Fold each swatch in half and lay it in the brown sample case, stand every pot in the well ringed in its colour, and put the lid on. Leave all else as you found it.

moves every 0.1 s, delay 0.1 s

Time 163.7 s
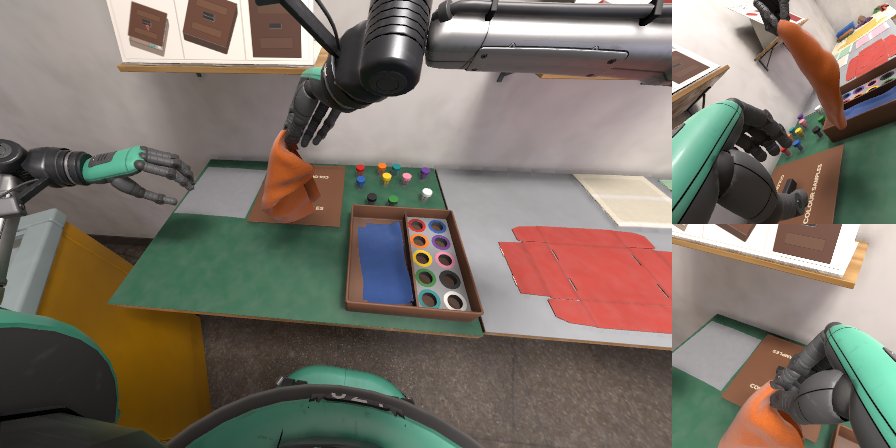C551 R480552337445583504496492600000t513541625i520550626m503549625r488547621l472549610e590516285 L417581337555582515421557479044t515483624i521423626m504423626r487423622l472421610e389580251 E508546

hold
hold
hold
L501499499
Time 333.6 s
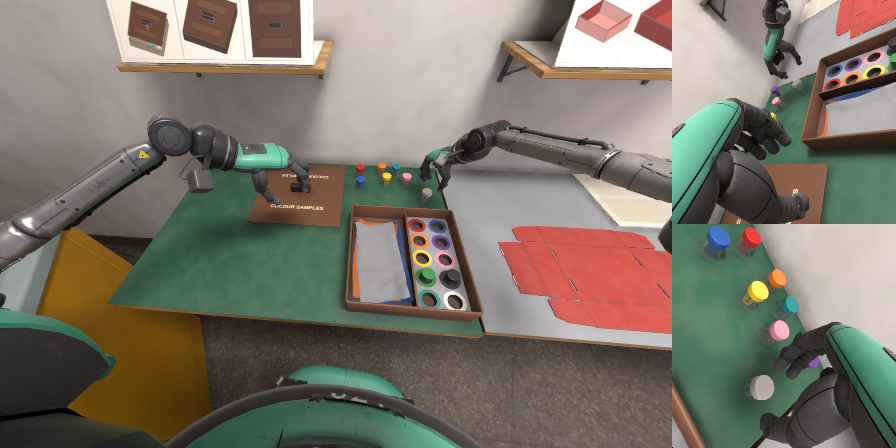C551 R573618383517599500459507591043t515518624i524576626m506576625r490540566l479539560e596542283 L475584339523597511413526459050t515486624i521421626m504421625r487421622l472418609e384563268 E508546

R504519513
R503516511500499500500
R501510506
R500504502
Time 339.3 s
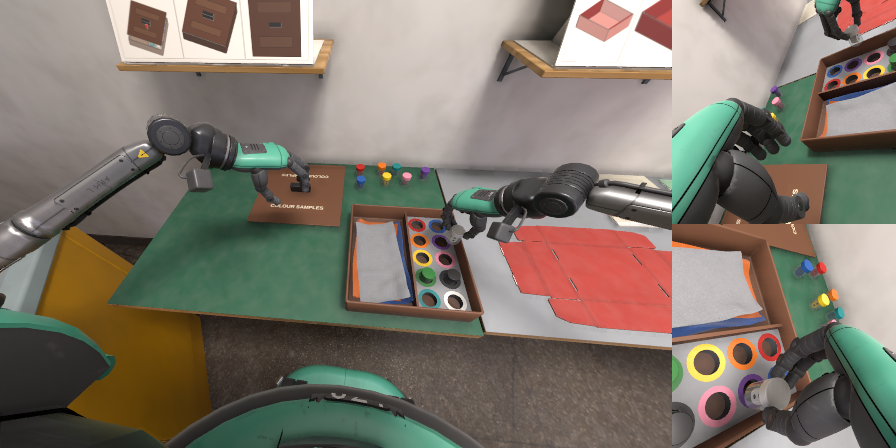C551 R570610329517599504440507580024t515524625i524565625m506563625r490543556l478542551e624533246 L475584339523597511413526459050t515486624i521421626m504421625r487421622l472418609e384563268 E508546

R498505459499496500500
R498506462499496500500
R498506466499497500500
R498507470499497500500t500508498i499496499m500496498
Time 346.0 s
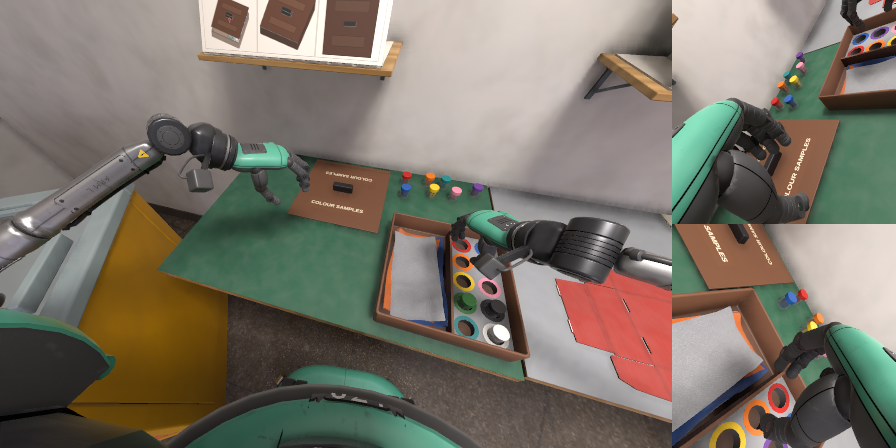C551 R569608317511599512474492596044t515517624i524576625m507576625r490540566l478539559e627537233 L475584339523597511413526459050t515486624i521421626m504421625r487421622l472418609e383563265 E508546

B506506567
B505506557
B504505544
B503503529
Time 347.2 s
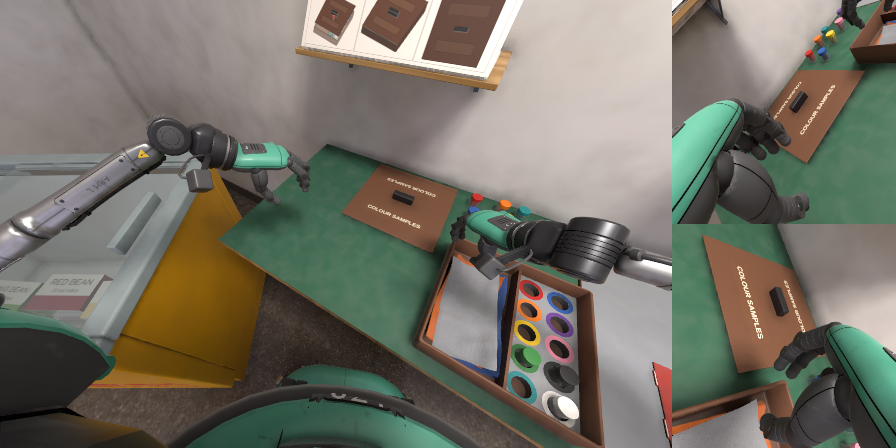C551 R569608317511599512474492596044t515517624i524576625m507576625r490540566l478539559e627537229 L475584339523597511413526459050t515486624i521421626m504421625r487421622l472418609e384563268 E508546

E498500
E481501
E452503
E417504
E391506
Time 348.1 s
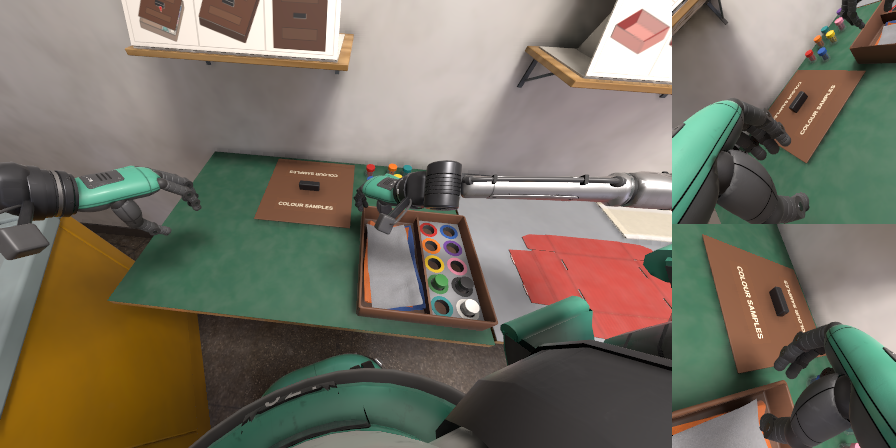C552 R519607340504599516431492572044t515517624i524576625m507576625r490540566l478539559e612537292 L425583314515597521444526422050t515486624i521421626m504421625r487421622l472418609e381562207 E479548

hold
hold
hold
hold
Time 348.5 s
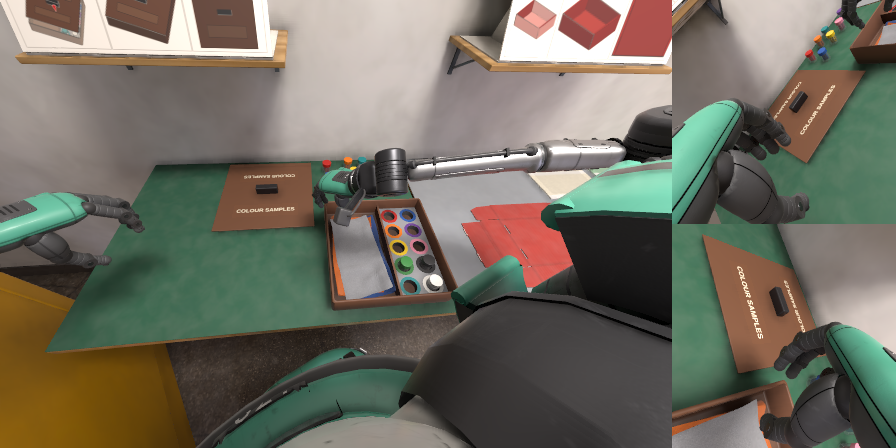C552 R502607342502599516421492560044t515517624i524576625m507576625r490540566l478539559e602537308 L414583302512597523456526414050t515486624i521421626m504421625r487421622l472418609e386562190 E470548

hold
R500500502
R500500510
R500499520500501500500
R500500529501502500500
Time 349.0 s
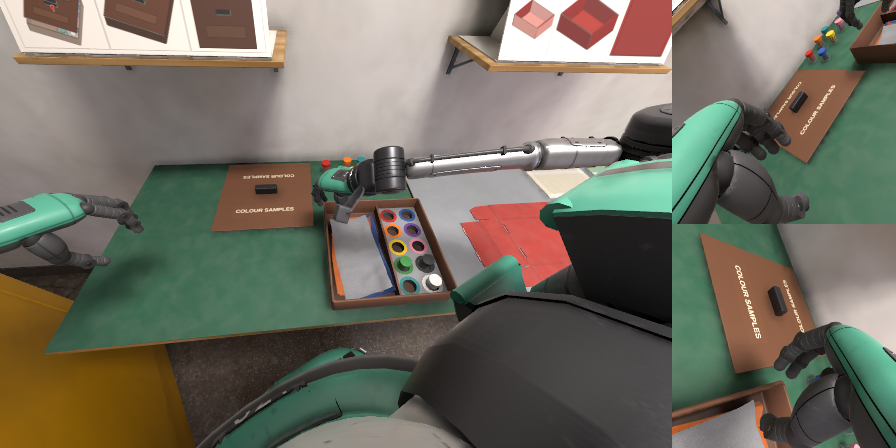C552 R502607345502599516421492560044t515517624i524576625m507576625r490540566l478539559e601537309 L414583302512597523456526414050t515486624i521421626m504421625r487421622l472418609e386562190 E470548

R500500533501503501500
R500501536501503501500
R500502539501503501500
R500503541501503500500
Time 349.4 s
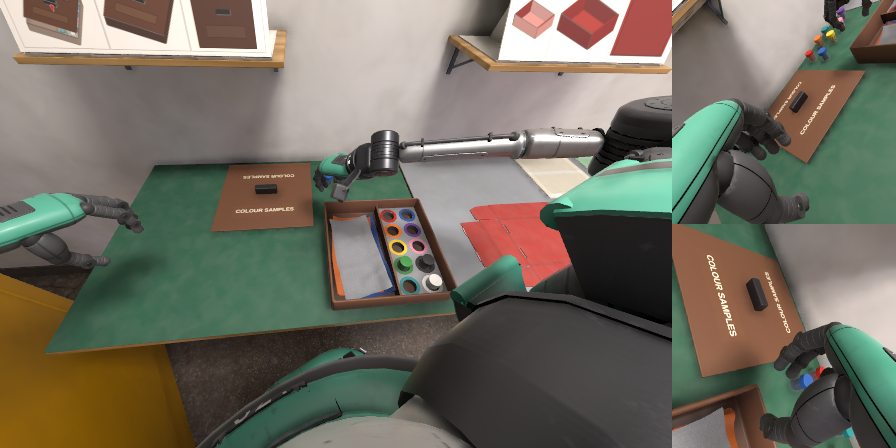C552 R502608359502599517423491563044t515517624i524576625m507576625r490540566l478539559e599537312 L414583302512597523456526414050t515486624i521421626m504421625r487421622l472418609e386562190 E470548

R499504542501503500500
R499504542502503501500
R498506542502503501500e483499513
R498507540502503501500e479498515
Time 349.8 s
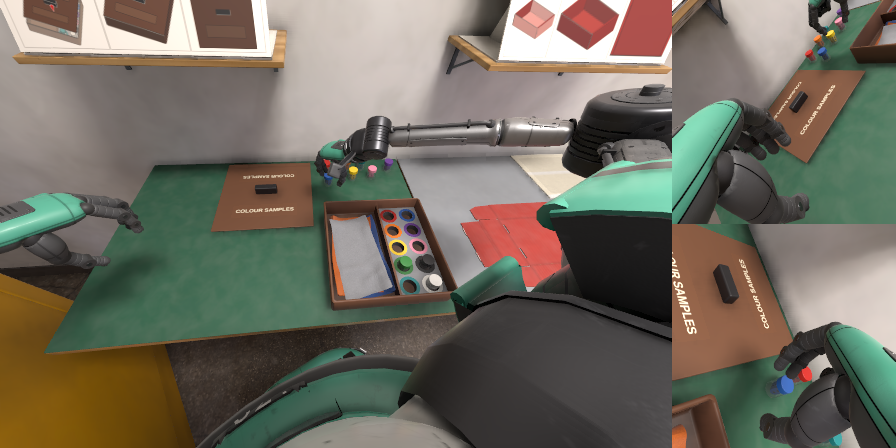C552 R502611378502598518426489567044t515517624i524576625m507576625r490540566l478539559e591537318 L414583302512597523456526414050t515486624i521421626m504421625r487421622l472418609e386562190 E470548

R497507538501503501500e479500514
R497510534501502500500
R497513532501501500500
R497517528
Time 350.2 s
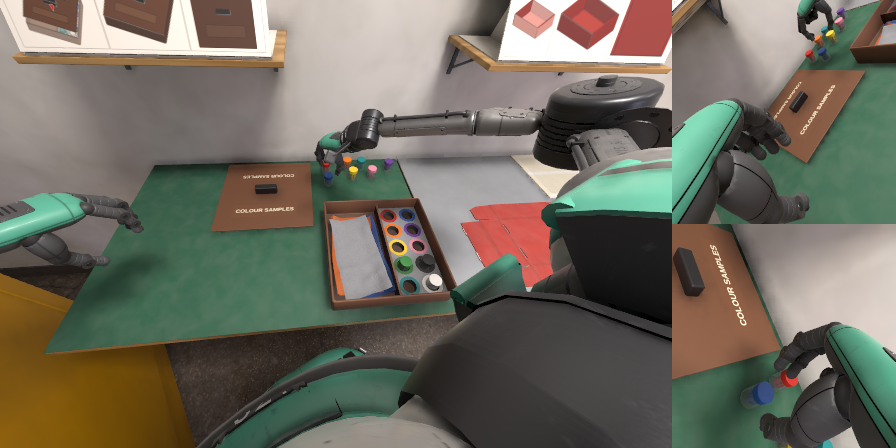C552 R501614391502598519428488569044t515517624i524576625m507576625r490540566l478539559e584537322 L414583302512597523456526414050t515486624i521421626m504421625r487421622l472418609e386562190 E470548

R498521524
R498521519
R499518515
R499510509
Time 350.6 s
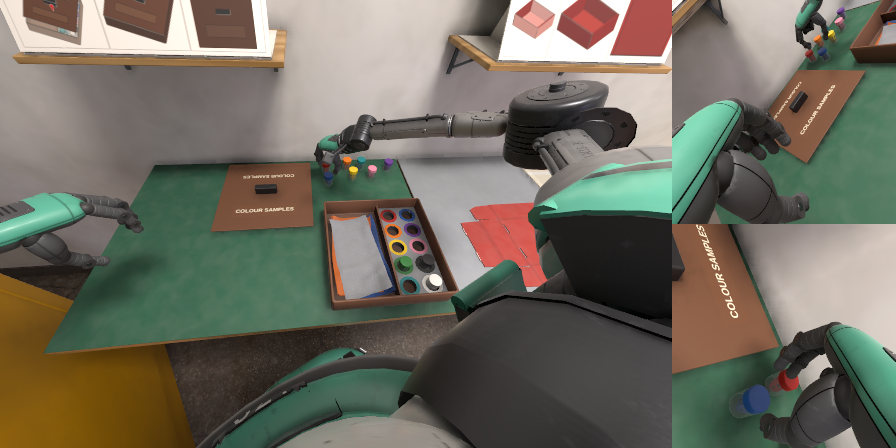C552 R500622401502598519428488569044t515517624i524576625m507576625r490540566l478539559e576540326 L414583302512597523456526414050t515486624i521421626m504421625r487421622l472418609e386562190 E470548

hold
hold
hold
R501504500
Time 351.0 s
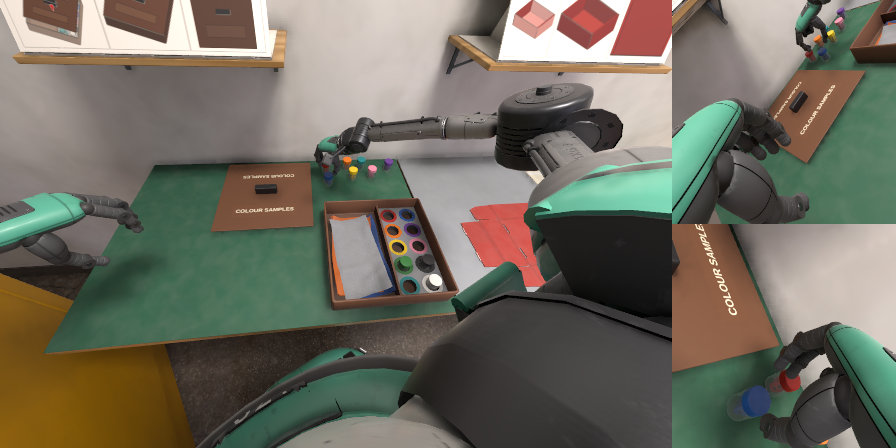C552 R499624402502598520428488569044t515517624i524576625m507576625r490540566l478539559e573542327 L414583302512597523456526414050t515486624i521421626m504421625r487421622l472418609e386562190 E470548

R501508499
R501512499
R501513499
R500513500
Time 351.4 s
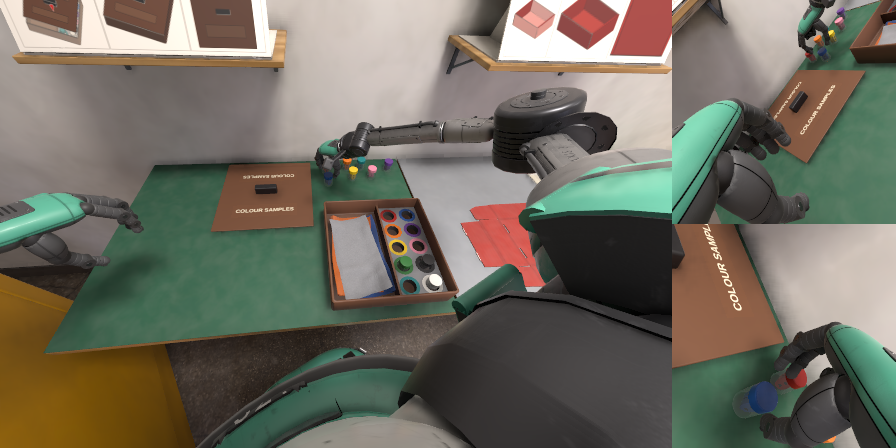C552 R500627402502598520428488569044t515517624i524576625m507576625r490540566l478539559e573543327 L414583302512597523456526414050t515486624i521421626m504421625r487421622l472418609e386562190 E470548

R500511500
R500506500
hold
hold
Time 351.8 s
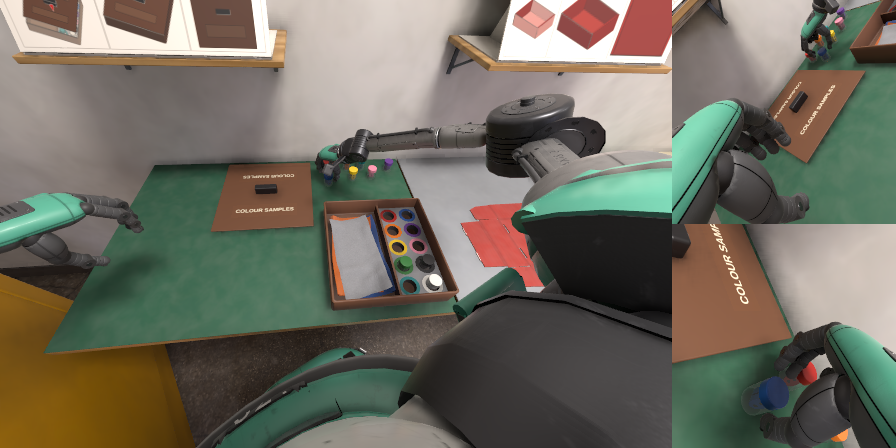C552 R500631402502598520428488569044t515517624i524576625m507576625r490540566l478539559e571545327 L414583302512597523456526414050t515486624i521421626m504421625r487421622l472418609e386562190 E470548

Rt500503500i500497500m500497500
Rt500506500i500495500m500495500
Ri500495500m500495500
Rt500505500i500495500m500495500
Rt500504500i500495500m500495500
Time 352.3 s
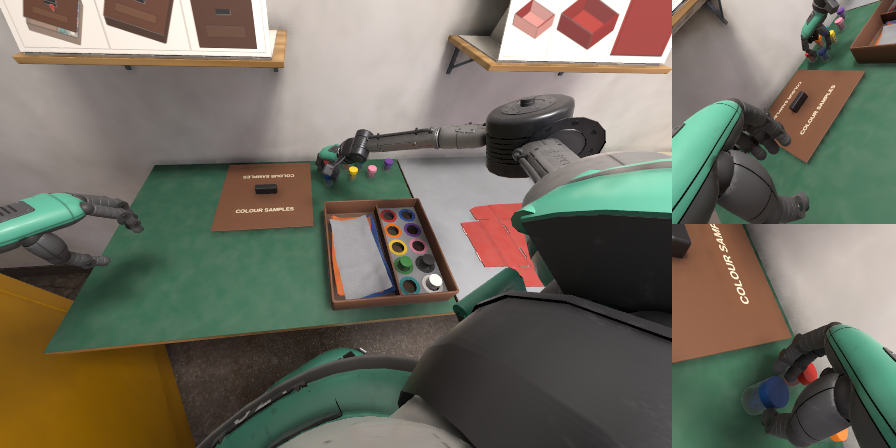C552 R500631402502598520428488569033t515523624i524571625m507571625r490540566l478539559e571545327 L414583302512597523456526414050t515486624i521421626m504421625r487421622l472418609e386562190 E470548

Rt500504500i500495500m500495500
Rt500504500i500495500m500495500
Rt500500499i499500500m500495500
Rt500502500i499499500m500499500
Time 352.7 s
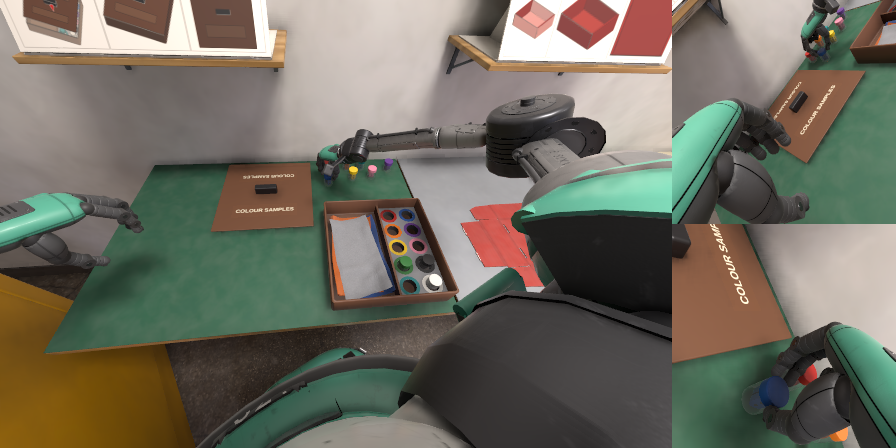C552 R500631402502598520428488569026t515525625i524567626m507566626r490540566l478539559e571545327 L414583302512597523456526414050t515486624i521421626m504421625r487421622l472418609e386562190 E470548

Rt501507499i499497499m500498499r500500499l501500499
Rt501511498i500495499m500498498r500500497l501500497
Rm500497498
Ri500495499m500496499r500500497l501500497
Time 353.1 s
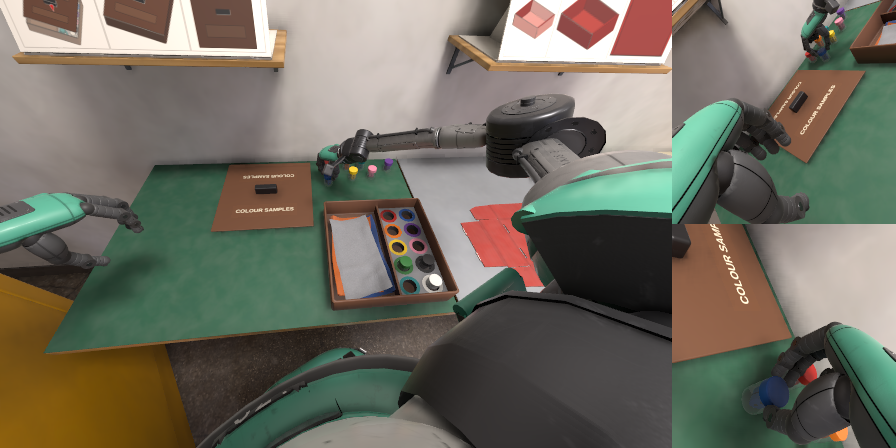C552 R500631402502598520428488569025t515526624i524567626m507566625r490540563l479539557e571545327 L414583302512597523456526414050t515486624i521421626m504421625r487421622l472418609e386562190 E470548

Rr500500497l500500498
Ri499494499l500500498
Rm499495498r500500497l500500498
Rt501510498l501501498
R500498500r500501497l500501498
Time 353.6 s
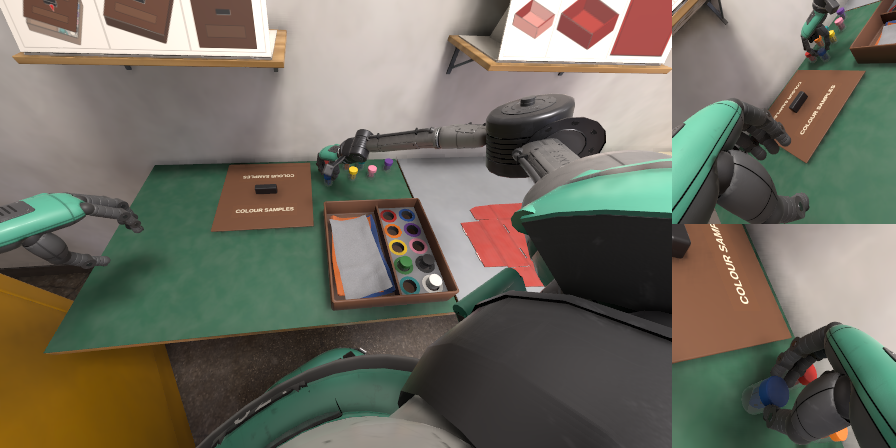C552 R500631402502598520428488569025t515526624i524567626m506565625r491540560l479539554e571545327 L414583302512597523456526414050t515486624i521421626m504421625r487421622l472418609e386562190 E470548

R500491500l500501498e501493501
R500484500r499501498
R500478500t501511497i499494498l500501499
R501476498r499501499l500501499
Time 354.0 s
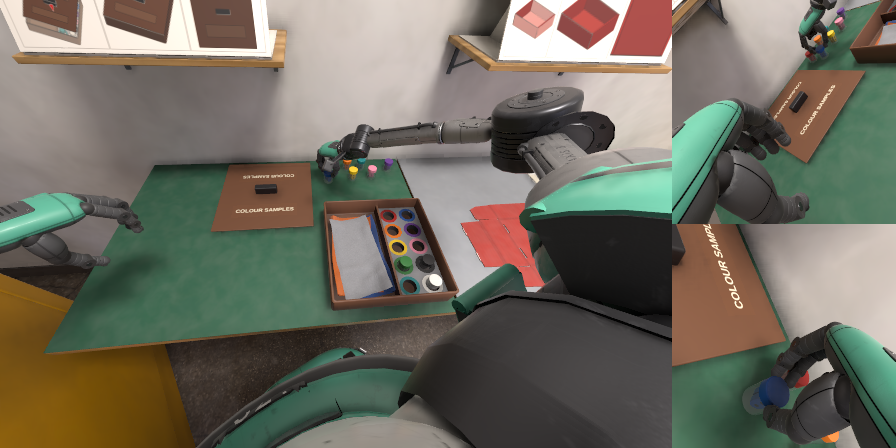C552 R500627402502598520428488569025t515526625i524567626m506565625r490541557l479541552e572543327 L414583302512597523456526414050t515486624i521421626m504421625r487421622l472418609e386562190 E470548

R505473497500501500500
R510472493r500501499
R517475490t501512498r500502499
R522479487i499493498
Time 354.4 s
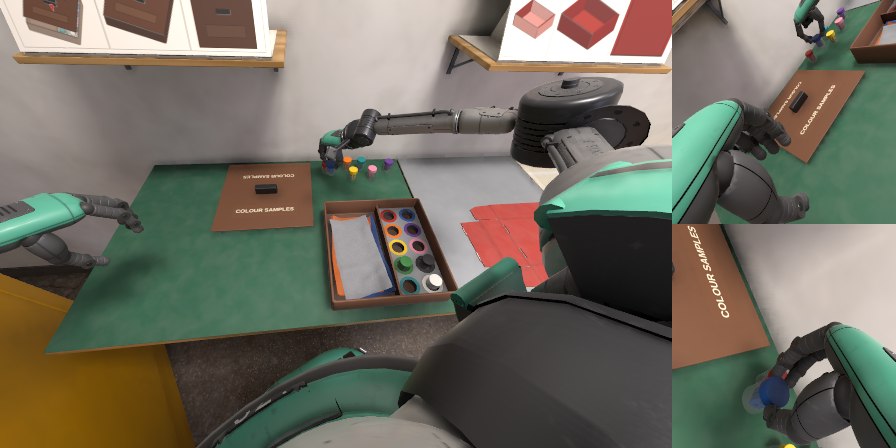C552 R503616400502598520429488569024t515526624i524567625m506565625r490542556l478542551e578539325 L414583302512597523456526414050t515486624i521421626m504421625r487421622l472418609e386562190 E470548

R526485484t501512497
R529489482500501500500
R532493480
R535494478
